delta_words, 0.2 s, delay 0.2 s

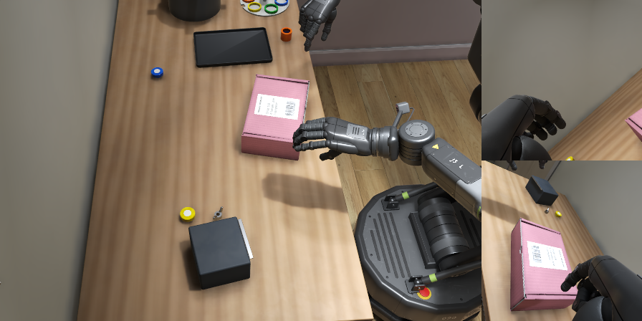R 205 870 1108, -9 99 -10, -66 -13 -74, 41, tips 15 8 124, 15 85 125, 6 44 74, -10 40 66, -21 39 60. L 159 854 725, -59 79 16, 77 61 -20, 62, tips 15 -8 124, 21 -85 125, 4 -86 125, -12 -85 122, -28 -88 109. Base. Camera 1836, 0 78 63, 100 0 0

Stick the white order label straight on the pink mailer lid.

R right 11 up 5 away 22 tipnear 1 cw 3 open 1t500500500i500500500m500500500r500500500l500500500 L right 1 up 2 near 5 close 1t500500500i500500500m500500500r499500500l500500500 B500500500
